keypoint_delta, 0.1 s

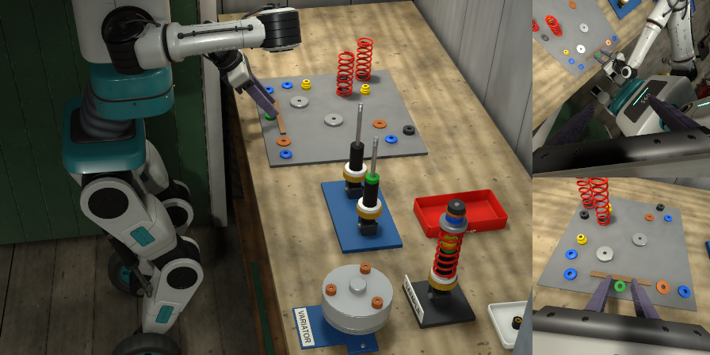R 4 1077 1654, 56 82 9, 16 0 -99, 44. L -125 657 1784, -22 91 -36, -36 -42 -83, 128. Base. Camera 1124, 0 62 78, 100 1 0

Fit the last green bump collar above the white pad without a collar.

R499512500
